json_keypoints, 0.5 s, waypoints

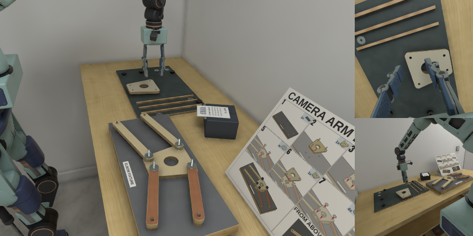R 598 108 116, -1 -1 -100, -100 3 1, 53. Base. Camera 302 -897 541, 33 78 -53, 93 -36 5
{"arm": {"points": [598.9, 110.0, 236.3, 634.4, 107.3, 116.1, 561.4, 109.3, 116.6]}, "base": [0.0, 0.0, 0.000]}

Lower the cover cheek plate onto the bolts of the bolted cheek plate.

{"arm": {"points": [602.3, 149.5, 186.8, 638.1, 149.7, 66.6, 565.1, 149.3, 67.0]}, "base": [-0.1, 0.1, 0.000]}
